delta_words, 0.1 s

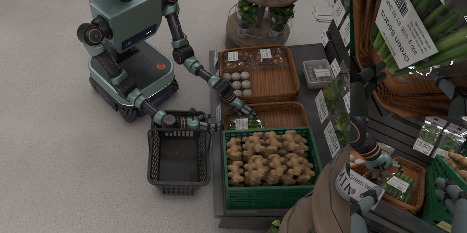R 205 1257 919, 99 8 13, 15 -44 -89, 100, tips 0 -59 145, 12 58 146, -12 58 146. L 406 1350 1011, 67 65 -35, -40 72 57, 82, tips 0 49 146, 12 -50 147, -12 -50 147. Camera 1556, 0 80 60, 100 0 0

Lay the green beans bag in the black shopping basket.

R right 1 down 1 tipaway 0 open 1t500500500i500501500m500500500 L left 6 down 4 near 25 tipnear 2 cw 4 open 4t500504500i500500500m500500500
